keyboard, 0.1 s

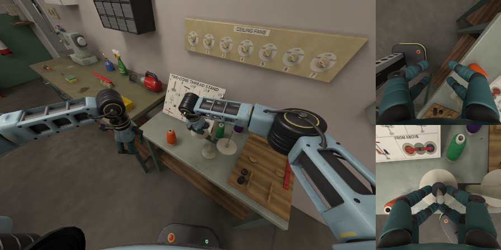R 55 491 428, 22 93 29, 82 -1 -57, 22, tips 19 -18 131, 19 20 131, -19 6 127, -19 -7 127. L -221 444 288, -1 100 0, 8 0 100, 34, tips 19 25 131, 19 -25 131, -19 -25 131, -19 25 131. Base. Camera 672, 0 73 68, 100 0 0

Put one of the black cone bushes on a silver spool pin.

R> a1 x15 thumb 0 -2 1 index 0 5 2 middle 0 1 1
